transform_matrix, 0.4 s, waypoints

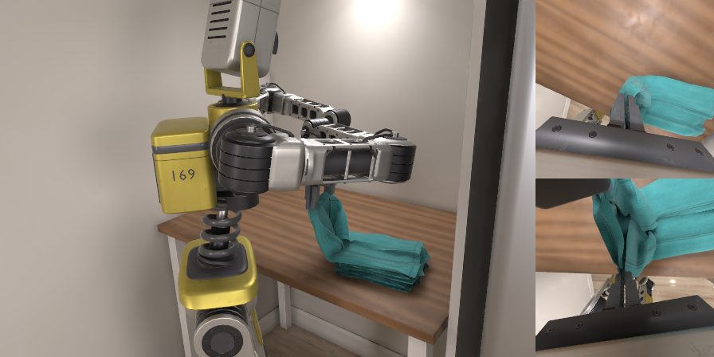R 234 172 988, -7 10 -99, 80 -59 -12, 4. L 311 275 988, -10 6 -99, 80 -59 -12, 5. Base. Camera 11 -893 1424, 10 95 -31, 99 -12 -6
right matrix: 0.601 0.796 -0.071 0.234 0.798 -0.593 0.102 0.172 0.039 -0.118 -0.992 0.988; gripper: 0.004
left matrix: 0.592 0.799 -0.103 0.311 0.806 -0.589 0.061 0.275 -0.012 -0.119 -0.993 0.988; gripper: 0.005
base: 0.000 0.000 0.000

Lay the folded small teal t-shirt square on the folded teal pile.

right matrix: 0.588 0.803 -0.097 0.303 0.808 -0.578 0.117 0.124 0.038 -0.147 -0.988 1.014; gripper: 0.000
left matrix: 0.585 0.800 -0.130 0.378 0.811 -0.581 0.076 0.228 -0.014 -0.150 -0.989 1.014; gripper: 0.000
base: 0.000 0.000 -0.001
